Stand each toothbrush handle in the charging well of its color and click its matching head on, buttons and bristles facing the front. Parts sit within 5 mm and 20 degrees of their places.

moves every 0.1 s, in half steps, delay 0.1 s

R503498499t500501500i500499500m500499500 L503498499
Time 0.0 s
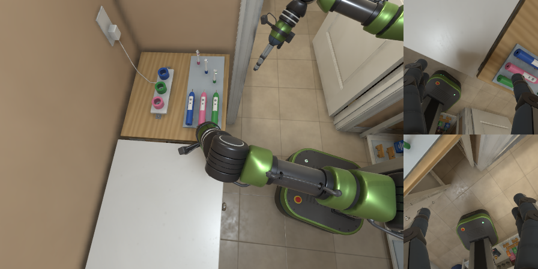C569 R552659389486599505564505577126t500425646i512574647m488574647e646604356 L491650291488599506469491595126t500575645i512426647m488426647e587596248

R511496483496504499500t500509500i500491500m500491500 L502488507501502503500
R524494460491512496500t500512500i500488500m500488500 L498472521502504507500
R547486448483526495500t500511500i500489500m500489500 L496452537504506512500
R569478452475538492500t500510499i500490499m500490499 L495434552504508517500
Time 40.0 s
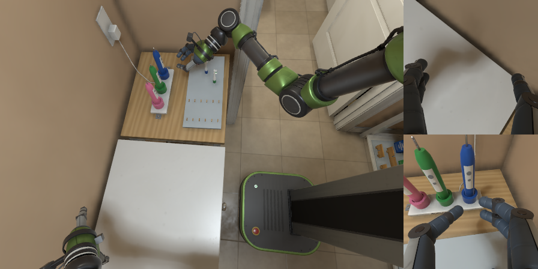C569 R469660387419556517517495598022t500481644i512520646m488520646e568637326 L412649230461592507461476589126t500575645i512426647m488426647e523626199

R620474479502520512500
R622484475504520512500t500494502
R621496471504520512500
R617514467502522512500i500501500
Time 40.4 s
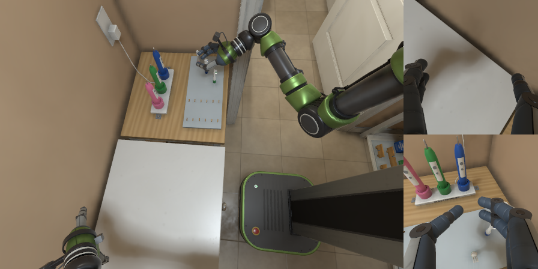C569 R490655384418550528529495596024t500479646i512520647m488520647e581641310 L412649230461592507461476589126t500575645i512426647m488426647e523626199

R605538464501522513500
R584564462501524513500
R551590469501522513500
R520600476499520513500
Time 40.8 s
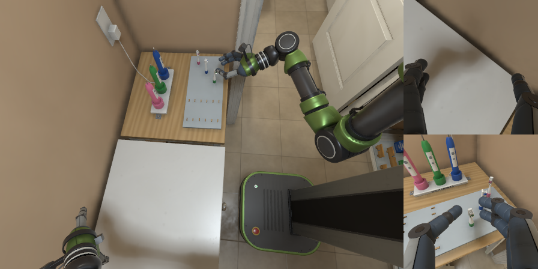C569 R508660378419543539542497591026t500478645i512521647m488521647e589640290 L412649230461592507461476589126t500575645i512426647m488426647e523626199

R495592485500516511500
R486572492500512506500
R488542497501508503500
hold
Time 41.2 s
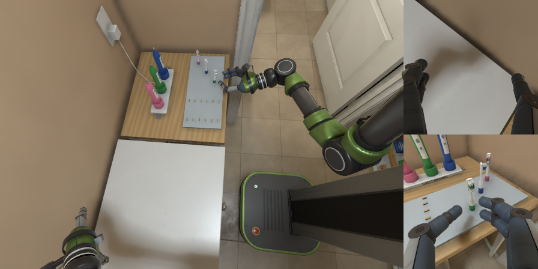C569 R509676375421538548551500586026t500478645i512521647m488521647e591639284 L411649230461592507461476589126t500575645i512426647m488426647e523626199

hold
hold
R483506510
R466514521497498501500
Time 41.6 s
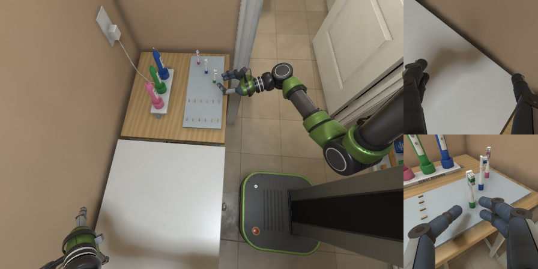C569 R509679375421537549553499585026t500478645i512521647m488521647e592639283 L412649230461592507461476589126t500575645i512426647m488426647e523626199

R457518526
R463516522
R477508515
R491502505
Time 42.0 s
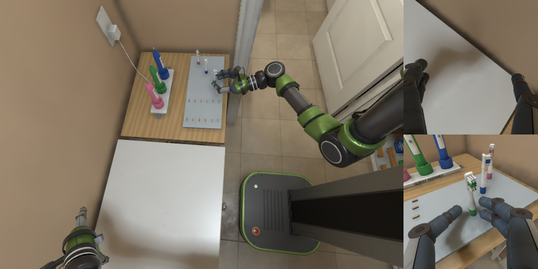C569 R502682379421538548552501585026t500478645i512521647m488521647e590640290 L411649230461592507461476589126t500575645i512426647m488426647e523626199

hold
Rt500504500i500496500m500495500
Rt500505500i500495500
Ri500495500m500494500
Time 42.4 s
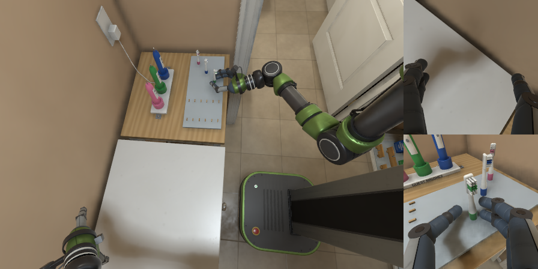C569 R501682379421538548552501585025t500478645i512520647m488520647e590640292 L412649230461592507461476589126t500575645i512426647m488426647e523626199

Rt500505500i500495500m500494500
Rt500505500i500495500m500494500
Rt500505500i500495500m500499500
Rt500505500i500495500
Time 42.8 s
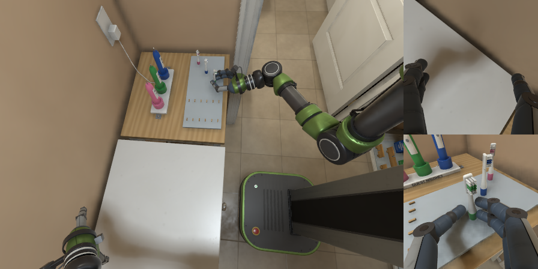C569 R501682380421538548552501585013t500485645i512514647m488515647e590640292 L411649230461592507461476589126t500575645i512426647m488426647e523626199

Rt500505500i500495500
Rt500501499i500499499m500496499
Rt500504498i500496498m500493498
Rt500507496i500494497m500491497
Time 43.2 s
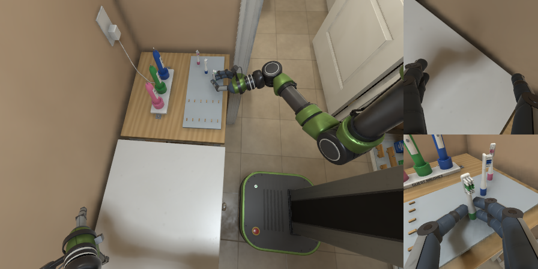C569 R501682379421538548552501585008t500488646i512512647m488515647e590640292 L411649230461592507461476589126t500575645i512426647m488426647e523626199

Rt500508496
Ri500493497m500492497
R501492498
R503482499
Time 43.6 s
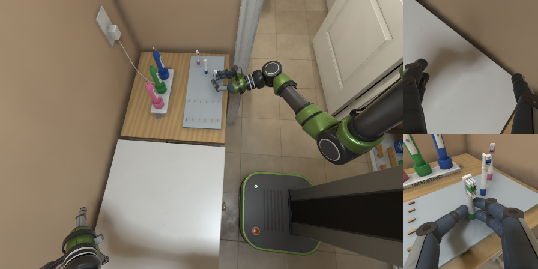C569 R501682379421538548552501585006t500488645i512511646m488513647e590640292 L411649230461592507461476589126t500575645i512426647m488426647e523626199

R503474499i500494498
R503470499
R502478501
hold
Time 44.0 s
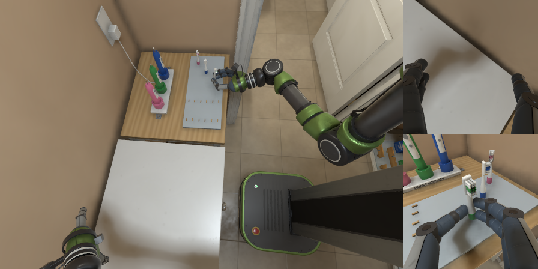C569 R501679379421538548552501585006t500488644i512511646m488513647e590640291 L411649230461592507461476589126t500575645i512426647m488426647e523626199

hold
hold
R501498498
hold
R496480499t500513495i500489496m500488495
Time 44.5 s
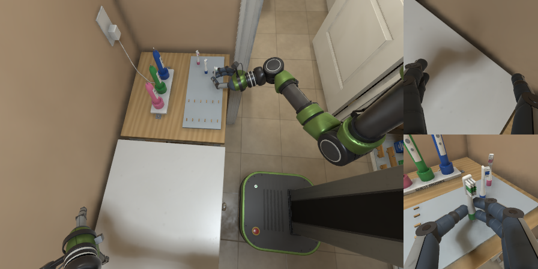C569 R501677379421538548552501585006t500488644i512511646m488513647e590640291 L411649230461592507461476589126t500575645i512426647m488426647e523626199

R488450497t500520490i500483492m500482492
R466426493501500498500t500521489m500481491
R440416489499500497500i500483492
R420416485497500497500t500520490
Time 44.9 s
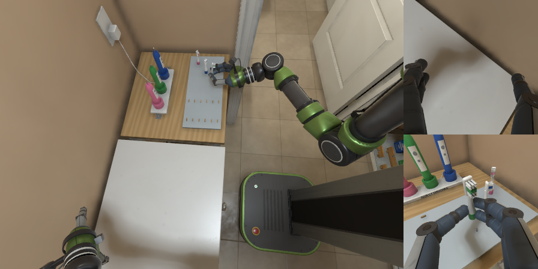C569 R497669379421538548552500585005t500489644i512510646m488512646e591640291 L412649230461592507461476589126t500575645i512426647m488426647e523626199

R407418485497500497500
R403420483498500495500
R401422484
R401422484497500497500
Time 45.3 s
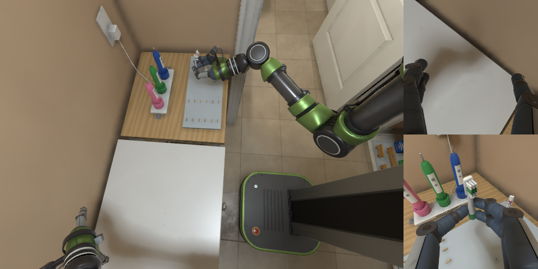C569 R480655377423542548553500585005t500490644i512510646m488512646e588641298 L411649230461592507461476589126t500575645i512426647m488426647e523626199

R400424482497500497500
R400426482498500495500
R397430483498500495500
R397434483498500495500
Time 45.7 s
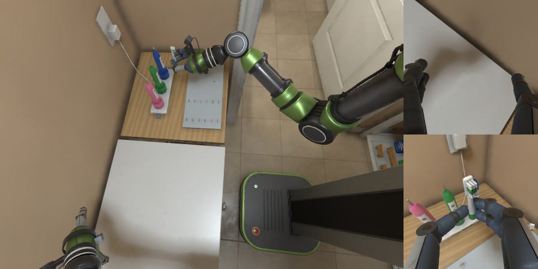C569 R462642374424545547553500585005t500490644i512510646m488512646e579641308 L411649230461592507461476589126t500575645i512426647m488426647e523626199

R397436483498500495500
R413460485
R438496488499500497500
R467518491
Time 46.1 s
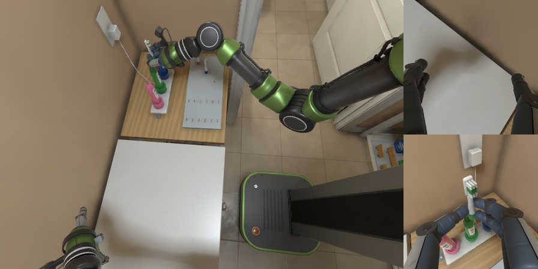C569 R445633372426548547553499585005t500490644i512510646m488512646e564638316 L411649230461592507461476589126t500575645i512426647m488426647e523626199

R489516496
R499506497
hold
hold
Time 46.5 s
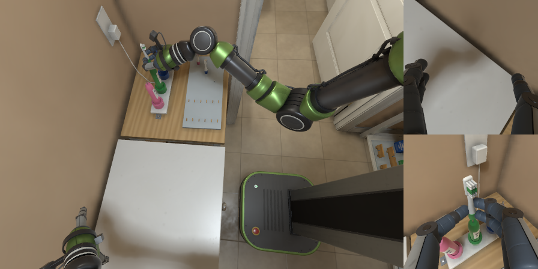C569 R442636371426548547553499585005t500490644i512510646m488512646e562637317 L412649230461592507461476589126t500575645i512426647m488426647e523626199

hold
R503500499499504502500
R503502497501508503500
R504504495502512505500
R502504494502512505500
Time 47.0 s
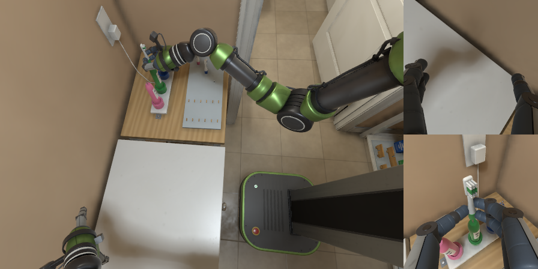C569 R442636371427547549556500583005t500490644i512510646m488512646e562637316 L411649230461592507461476589126t500575645i512426647m488426647e523626199

R501506496503510503500
R501510498
R503514499
R503514499
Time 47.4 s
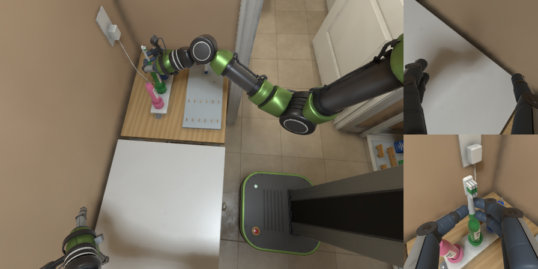C569 R442638371429545554560499580005t500490644i512510646m488512646e564638314 L411649230461592507461476589126t500575645i512426647m488426647e523626199

R503508499
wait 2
R503500499
hold
R503502499
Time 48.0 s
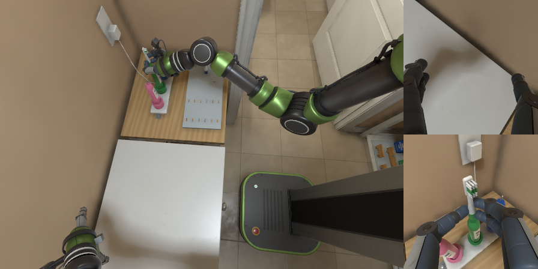C569 R442640371429545554560499580005t500490644i512510646m488512646e564638314 L411649230461592507461476589126t500575645i512426647m488426647e523626199

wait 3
R503510499t500519491i500482492
R503520499
R503528499498500499500
R503530499
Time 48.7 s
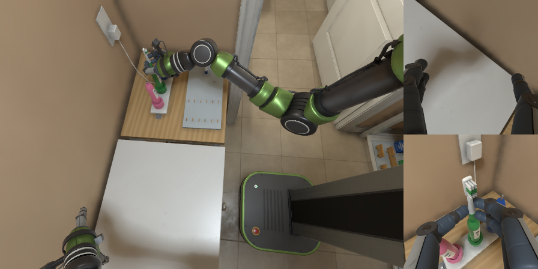C569 R442641371429545554560499580005t500489644i512510646m488512646e565638314 L412649230461592507461476589126t500575645i512426647m488426647e523626199

R502532501
R503538499
R503546499t500520489i500484492m500482492
R502546501
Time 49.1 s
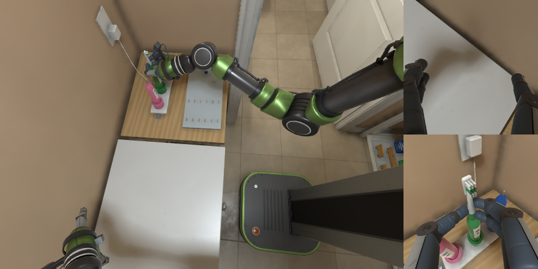C569 R442643371428544554560500580005t500489644i512510646m488512646e565638313 L412649229461592507461476589126t500575645i512426647m488426647e523626199

R503546499
hold
hold
hold
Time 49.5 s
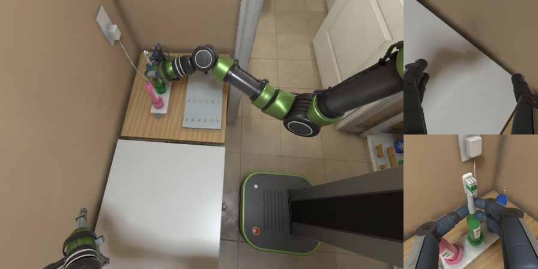C569 R442644371428542555560500580005t500490643i512511646m488513646e566638313 L412649229461592508461476589126t500575645i512426647m488426647e523625199

R502522501497498497500
R503506499498498499500t500515493i500487494m500486494
R503502499t500505498i500495498m500495498
R503502499500500500500t500499500i500501500m500501500
Rt500498500i500502500m500502500
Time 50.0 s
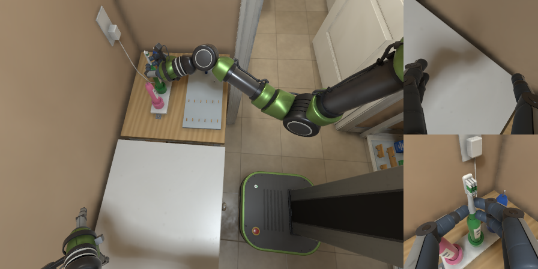C569 R442643371427542554560500580005t500490643i512511646m488513646e566639313 L411649230461592507461476589126t500575645i512426647m488426647e523626199

Rt500497500i500503500m500503500
Rt500496500i500504500m500504500
Rt500491501i500508500m500506500
hold
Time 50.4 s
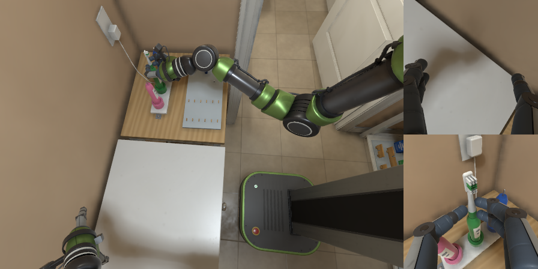C569 R442644371427542554560500580012t500486644i512515646m488516647e567639313 L411649230461592507461476589126t500575645i512426647m488426647e523626199

Ri500505500m500503500
Rt500498501
R505496498t500499501
R529488486
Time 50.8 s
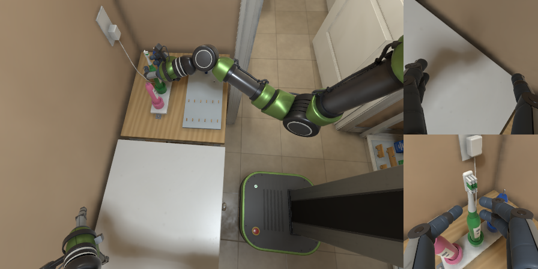C569 R442644371427542554560500580025t500479645i512521646m488521647e567639313 L411649230461592507461476589126t500575645i512426647m488426647e523626199

R558484473500498500500
R589498477500494500500
R606522493500488500500
R615544509499486502500
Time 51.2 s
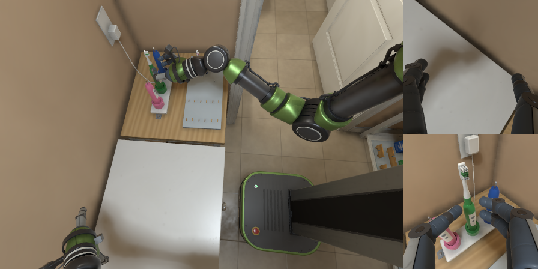C569 R452643367426543552558500581026t500478645i512521646m488521647e573640309 L411649230461592507461476589126t500575645i512426647m488426647e523626199

R615556520499484502500
R613562524500484500500
R611564525500484500500
R611564525500484500500
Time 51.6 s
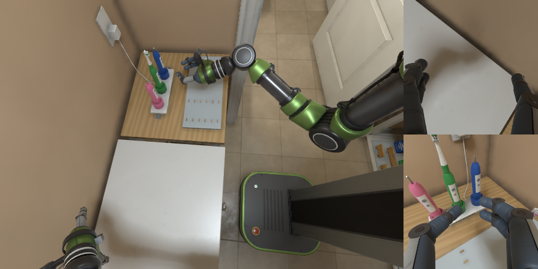C569 R473653370421542545550500587026t500478645i512521646m488521647e586641302 L412649230461592507461476589126t500575645i512426647m488426647e523626199

R610564526500486500500
R608566532500484500500
R600570540500484500500
R582572558500482500500
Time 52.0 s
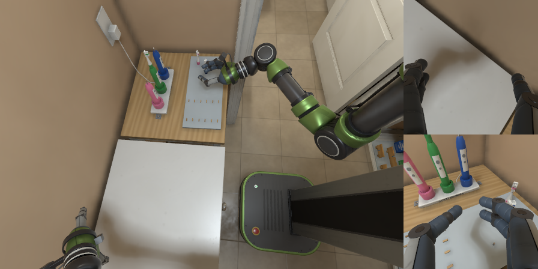C569 R492665375417542537541501591026t500478645i512521646m488521647e589641296 L412649230461592507461476589126t500575645i512426647m488426647e523626199

R559572573501482498500
R529560578501484498500
R505544569499488497500
R495524545
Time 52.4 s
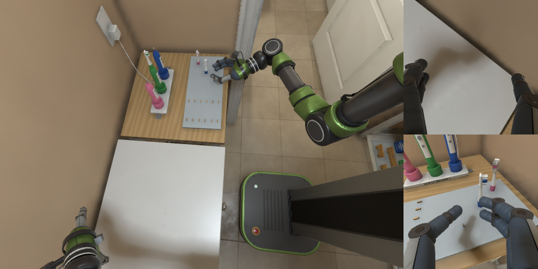C569 R501677387413541528531501595026t500478645i512521646m488521647e584641305 L411649230461592507461476589126t500575645i512426647m488426647e523626199

hold
hold
hold
hold
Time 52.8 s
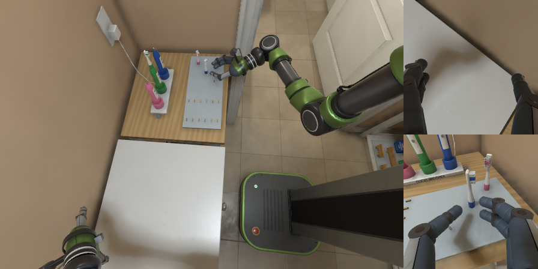C569 R500679391413542526529501596026t500478645i512521646m488521647e581641313 L411649230461592507461476589126t500575645i512426647m488426647e523626199

hold
hold
R481506503502498501500
R463514507
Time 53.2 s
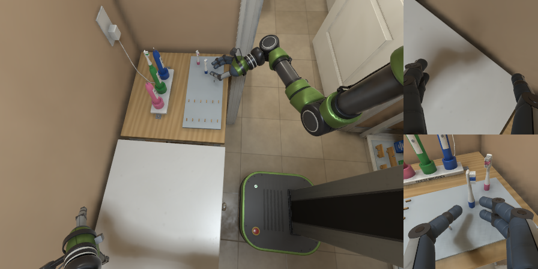C569 R500679391413542526529501596026t500478645i512521646m488521647e581641313 L411649230461592507461476589126t500575645i512426647m488426647e523626199

R455516510
R462516509
R476510506
hold
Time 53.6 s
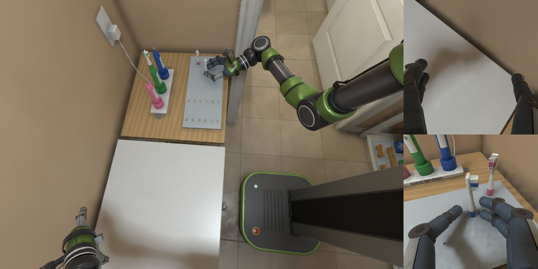C569 R493682393413542525528500596026t500478645i512521646m488521647e579640317 L411649230461592507461476589126t500575645i512426647m488426647e523626199

hold
Rt500504500i500496500m500496500
Rt500505500i500495500m500495500
Rt500505500m500495500
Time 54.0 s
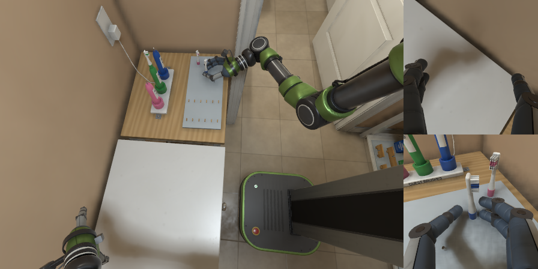C569 R492682393413542526528500596023t500480645i512520646m488519647e578640318 L412649230461592507461476589126t500575645i512426647m488426647e523626199

Rt500505500i500495500m500495500
Rt500505500i500495500m500495500
Rt500505500i500495500m500495500
Rt500505500i500495500m500500499
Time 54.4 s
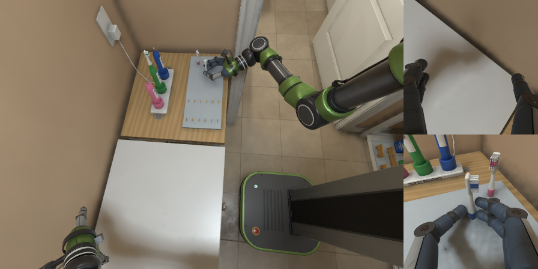C569 R492682393413542526528500596011t500486645i512514647m488515647e578640318 L411649230461592507461476589126t500575645i512426647m488426647e523626199

Rt500505500i500495500m500500499
Rt500501499i500499499m500497499
Rt500505497i500496498m500493498
Rt500510495i500493497m500489497
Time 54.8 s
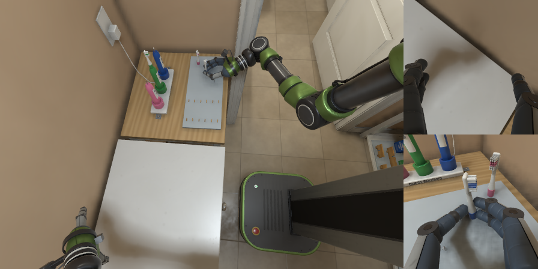C569 R492682393413542525528500596009t500488646i512512647m488515647e578640318 L411649230461592507461476589126t500575645i512426647m488426647e523626199

Rt500513494i500491496m500488496
R501498498500502500500t500512495
R501498496500516500500
R500498496500530500500
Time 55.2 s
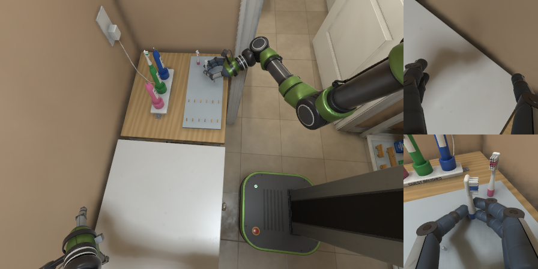C569 R492682393413542526529500596006t500489645i512511646m488513647e578640318 L412649230461592507461476589126t500575645i512426647m488426647e523626199

R498498493500540500500
R498498493502544501500
R498498493501544503500
R498498493499544502500
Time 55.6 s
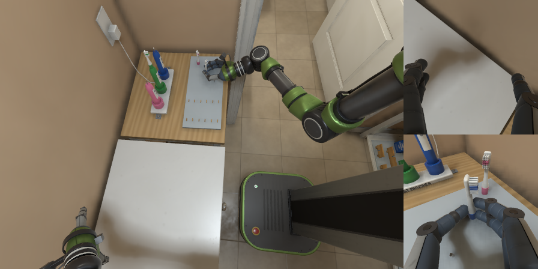C569 R492682393422542546551500586006t500489645i512511646m488513647e582641308 L412649230461592507461476589126t500575645i512426647m488426647e523626199

R498498495499544502500
R496498494500544500500
R496498494502544501500
R498498495502544501500
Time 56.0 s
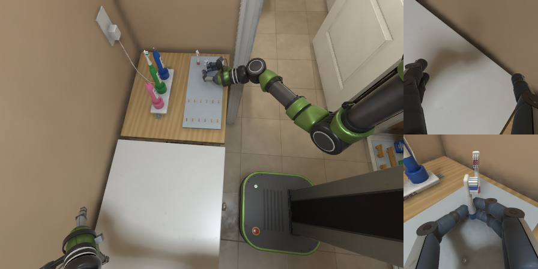C569 R491682392437543565572500569006t500489645i512511646m488514647e587641300 L412649230461592507461476589126t500575645i512426647m488426647e523626199

R497500497500544500500
R497500497500544500500
R497500497500544500500
R499500497500542500500
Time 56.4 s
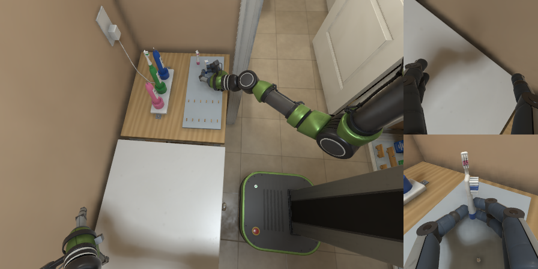C569 R491683392457543580588500547006t500489645i512511646m488513647e590641297 L412649230461592507461476589126t500575645i512426647m488426647e523626199

R499500497499536502500
R499500497501530503500
R498500499501524503500
R498500499500522500500
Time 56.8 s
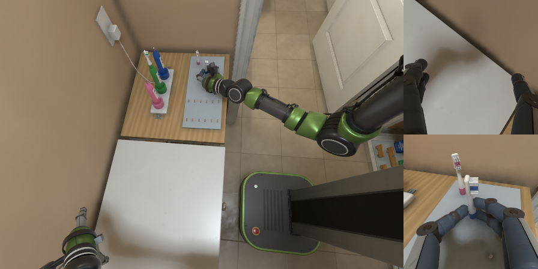C569 R491683392475542587596500528006t500489645i512511646m488514647e590641298 L411649230461592507461476589126t500575645i512426647m488426647e523626199

R498500499500522500500
R498500499500526500500
R497500501499528502500t500510496i500493497
R499498502499522502500t500504498i500497499m500495498
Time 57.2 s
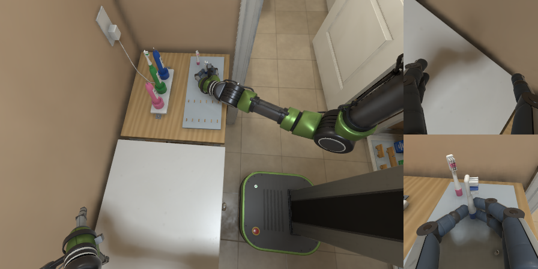C569 R490683392487542590599500514006t500489645i512511646m488514647e588641300 L412649230461592507461476589126t500575645i512426647m488426647e523626199

Rt500499500i500501500m500501500
R502498501500506500500t500498500i500502500m500502500
Rt500497500i500503500m500503500
Rt500496500i500504500m500504500
